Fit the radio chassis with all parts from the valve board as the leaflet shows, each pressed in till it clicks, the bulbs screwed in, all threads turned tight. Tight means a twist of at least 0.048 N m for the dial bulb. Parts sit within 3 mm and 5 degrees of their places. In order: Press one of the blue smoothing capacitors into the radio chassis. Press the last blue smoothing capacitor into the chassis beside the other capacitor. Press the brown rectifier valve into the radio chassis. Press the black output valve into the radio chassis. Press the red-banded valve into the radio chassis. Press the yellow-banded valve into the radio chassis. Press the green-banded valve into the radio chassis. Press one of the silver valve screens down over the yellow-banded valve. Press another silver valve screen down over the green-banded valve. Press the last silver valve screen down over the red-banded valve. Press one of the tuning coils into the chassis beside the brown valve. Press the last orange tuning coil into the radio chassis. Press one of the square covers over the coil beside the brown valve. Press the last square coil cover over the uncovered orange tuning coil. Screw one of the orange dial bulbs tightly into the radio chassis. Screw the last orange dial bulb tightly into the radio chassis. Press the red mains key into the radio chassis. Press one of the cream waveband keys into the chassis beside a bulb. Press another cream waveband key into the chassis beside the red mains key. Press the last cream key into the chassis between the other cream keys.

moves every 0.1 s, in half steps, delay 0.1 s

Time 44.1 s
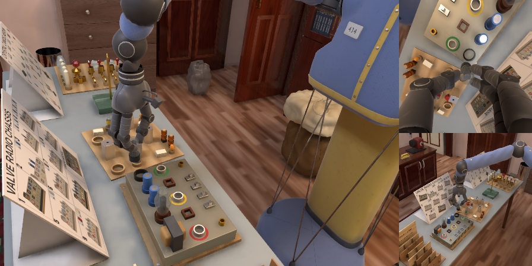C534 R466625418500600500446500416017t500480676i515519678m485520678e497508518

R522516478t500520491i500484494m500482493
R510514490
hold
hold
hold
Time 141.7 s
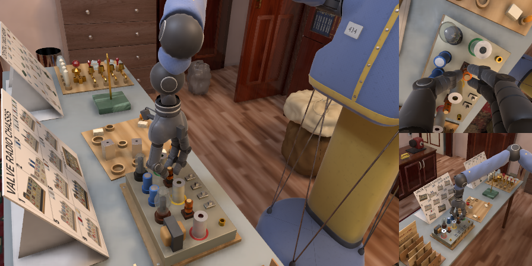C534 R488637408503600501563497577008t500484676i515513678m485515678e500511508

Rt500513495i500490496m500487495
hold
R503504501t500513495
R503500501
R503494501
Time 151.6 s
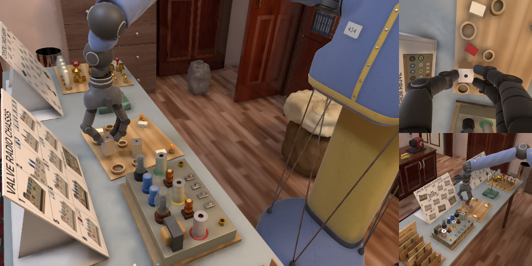C534 R437641450499600500581501558026t500476676i515524678m485525677e492516537

R518414487500492500500
R535414468500482500500
R558424444500466500500e518450460
R573438426502456499500e524450445
R582450418502452499500
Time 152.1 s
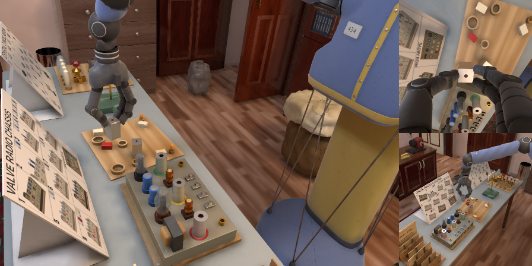C534 R449618438499600500564501577026t500476676i515524678m485525677e497499532

R583462420502450499500
R583468420499448498500
R587472418499448498500
R588476415500448500500
R588478413500448500500e534478423
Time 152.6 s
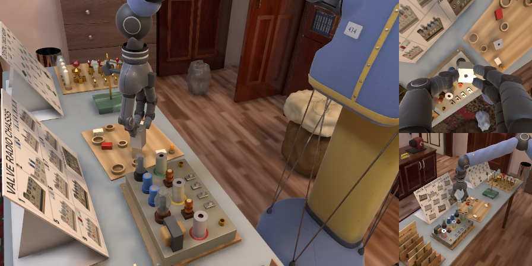C534 R471610415499600500520500598026t500476676i515524678m485525677e504491515

R589482414501448497500e538480421
R588490415501448497500e537488424
R588496415500448500500e539492423
R582506421500452500500e537502424
R572520429499456498500e532512431
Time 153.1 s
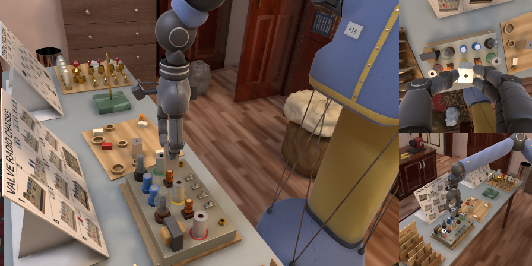C534 R494609391499600501471499596026t500476676i515524678m485525677e515486494

R556536445499466498500e523522443
R537546467498480501500
R517544486498492501500
R505534497
R503520501
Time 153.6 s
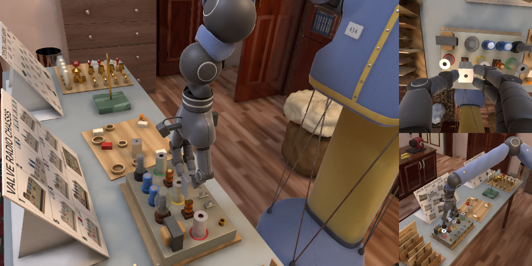C534 R503619383500600500454499589026t500476676i515524678m485525677e518490484

R503506501
hold
hold
R502502496501502502500
R503508494503506505500
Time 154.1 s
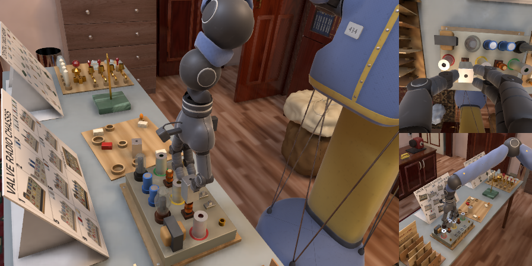C534 R503622382499600500455500589026t500476676i515524678m485525677e517492484

R504514495
R505520497
R503526501
R503530501
R498528501499500494500
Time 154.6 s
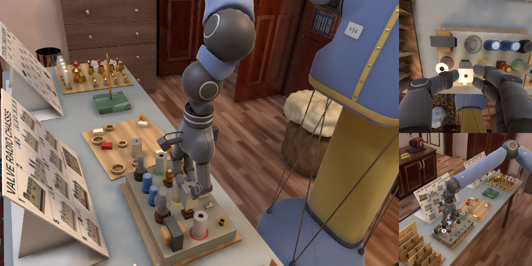C534 R503628382498600501457498590026t500476676i515524678m485525677e517496481

R492524502497500490500
R494518501
R502510499499500498500
R504504500
R504504500
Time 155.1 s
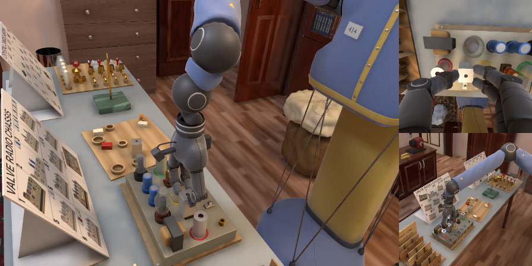C534 R501633382503600500457501590026t500476676i515524678m485525677e515501482

R508502498
R512500498
R511502499501500502500
R506502499502500503500
R503502498501500506500
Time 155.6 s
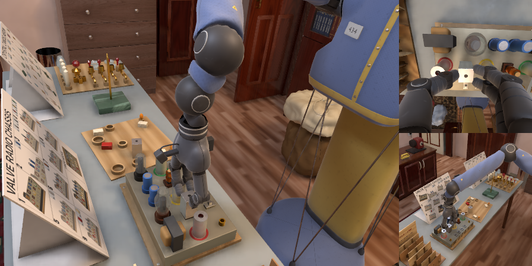C534 R503634382501600501457500590026t500476676i515524678m485525677e515501481

R503502498502500508500
hold
hold
R500498500
hold
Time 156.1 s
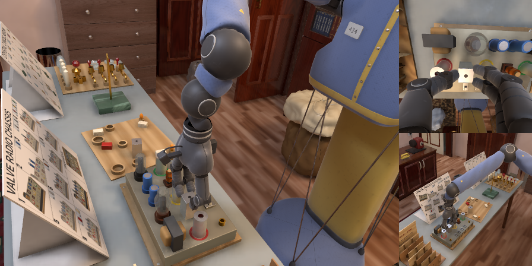C534 R503635382498600502457497590026t500476676i515524678m485525677e517501480

hold
hold
R503502501
R503506501
R502510499
R503514498
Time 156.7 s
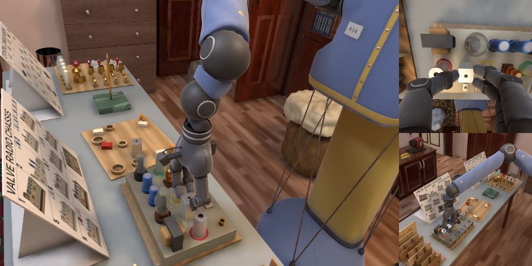C534 R503636382498600502457498590025t500477676i515524678m485525677e516502480

R504518500t500528488i500474490
R503522501
Rt500529487i500475491
R503518501
R503510501
R503502501
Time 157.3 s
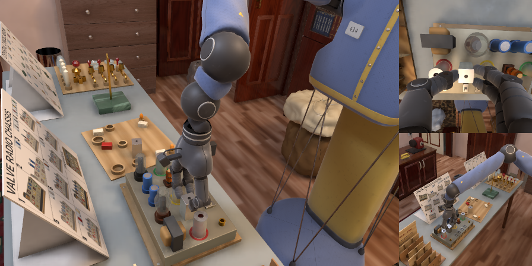C534 R503636382498600501457498590025t500477675i515524678m485525677e516502479

R503496501
R503492501
R503492501
hold
hold
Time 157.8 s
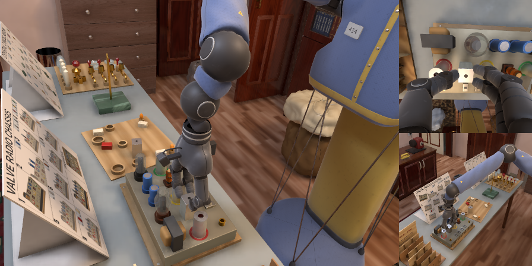C534 R503636382498600502457497590026t500476676i515524678m485525677e516501480

Rt500516494i500487496m500488496
Rt500501500i500499500m500499500
Rt500499500i500501500m500501500
Rt500498500i500503500m500503500
Rt500499499
hold
Rm500499500
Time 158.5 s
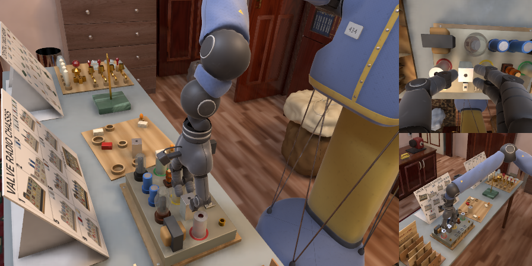C534 R503635382498600502457498590032t500473676i515527678m485528678e516501480

hold
R503492498
R503480498
R500468504
R495456515500502500500t500499501i500501500
R480458534500504500500t500498501m500501500
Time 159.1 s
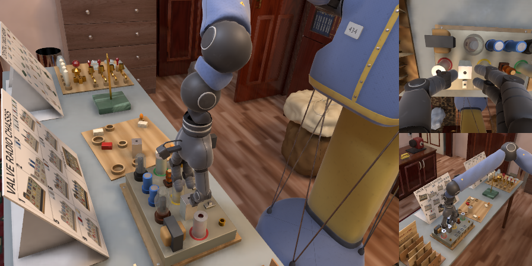C534 R502629383498600502457498590032t500473676i515528678m485527678e516497482

R465472559500506500500
R452482581499508498500e466484570
R445490594499508498500t500499500
R440496601499510498500
R439498602500510500500
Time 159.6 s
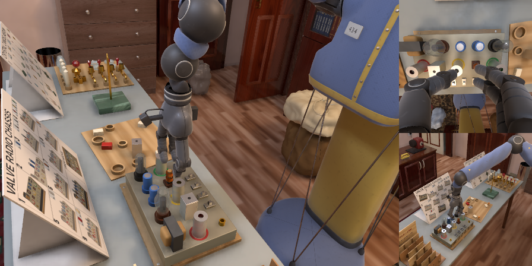C534 R488625406498600500464499593035t500471676i515528679m485528678e507492504

R441500598502510499500
R442502600502510499500
R441506598500510500500e467524591
R439508599500510500500e466536593
R443514595501510497500
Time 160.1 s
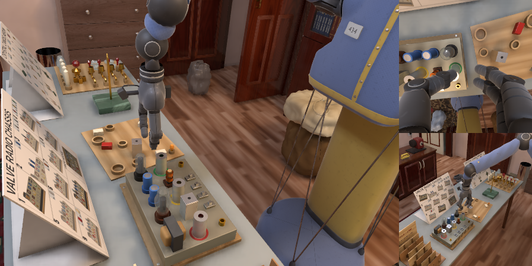C534 R471627435499600500473500596035t500471676i515528679m485528678e498495531

R449518584500508500500
R460524571500506500500e482534557
R470528556500506500500e479550549
R478530538e484546532
R489526518e491532508
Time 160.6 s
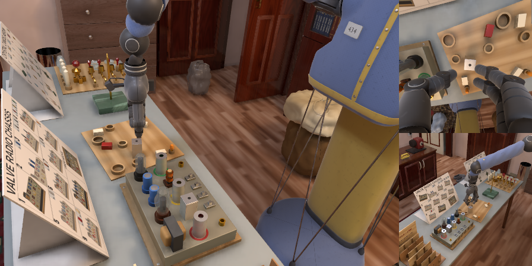C534 R461633452500600499479501598035t500471676i515528679m485528678e495501546

R499516505
R503504501
R503498501
hold
hold
